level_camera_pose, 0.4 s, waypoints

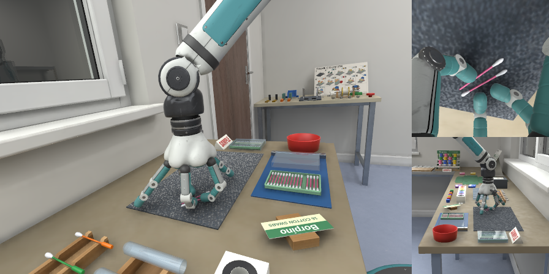R -47 241 405, 0 100 0, 45 1 -89, 26, tips 0 -21 133, 112 -36 130, 12 17 133, -12 17 133, -113 -37 129. Base. Camera 246, -3 25 97, 99 11 0
R488560351500600500545501411026t500500500i500500500m500500500r500500500l500500500 B500500500

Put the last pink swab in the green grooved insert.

R488562351500600501544501410026i500499500l499500499
